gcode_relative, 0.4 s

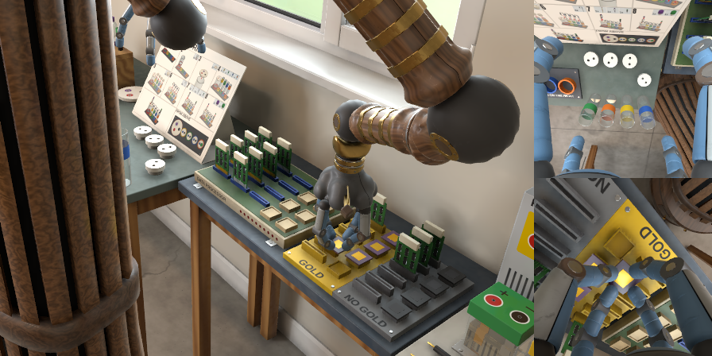R 431 -304 43, 1 0 -100, 32 95 1, 26, tips 0 -22 177, 26 -1 178, 0 23 177, -23 0 178. L 597 346 297, 3 2 -100, 49 -87 0, 195, tips 0 110 179, 110 0 179, 0 -110 179, -110 0 179. Base. Camera -545 -709 791, 74 45 -50, 55 -84 5

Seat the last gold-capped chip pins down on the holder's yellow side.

T1 G91 G1 X-28.8 Y-19.7 Z-18.5 A0.0 B0.0 C0.0 S11.5
T1 M100 (index) 1.1 0.0 0.1
T1 M100 (middle) 0.1 1.0 0.0
T2 G91 G1 X-0.1 Y0.0 Z0.0
